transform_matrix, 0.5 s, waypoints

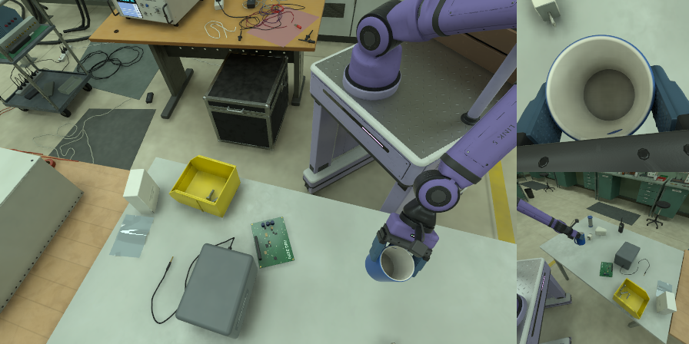R 608 453 192, 59 30 -75, 64 -74 20, 79. Camera 911 509 888, -18 -53 -83, -88 47 -11
matrix: 0.497 0.638 0.588 0.608 0.598 -0.743 0.300 0.453 0.628 0.203 -0.751 0.192; gripper: 0.079

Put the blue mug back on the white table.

matrix: 0.496 0.678 0.543 0.577 0.467 -0.735 0.492 0.515 0.732 0.009 -0.681 0.122; gripper: 0.069
